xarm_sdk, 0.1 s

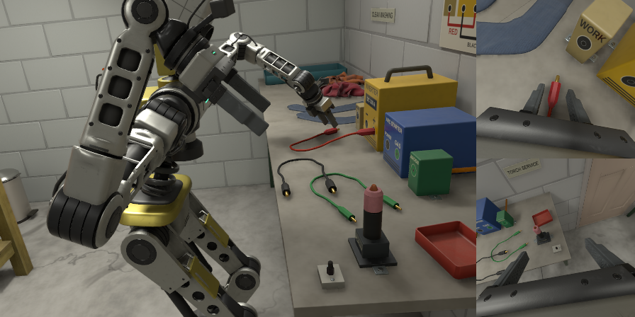R 273 -420 332, 71 0 -71, 0 -100 0, 110. L 478 421 47, 46 30 -84, 54 -84 0, 43. Base. Camera 308 -963 480, -13 92 -37, 99 10 -10
right.set_servo_cartesian([273.2, -419.8, 332.0, 179.8, -45.0, 0.0])
right.set_gripper_position(850)
left.set_servo_cartesian([478.3, 421.1, 47.1, 179.8, -33.3, 33.0])
left.set_gripper_position(331)
base.move(0.0, 0.0, 0.0)

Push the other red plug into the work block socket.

left.set_servo_cartesian([481.6, 422.5, 28.1, 179.8, -33.3, 32.0])
base.move(-0.1, 0.0, 0.0)
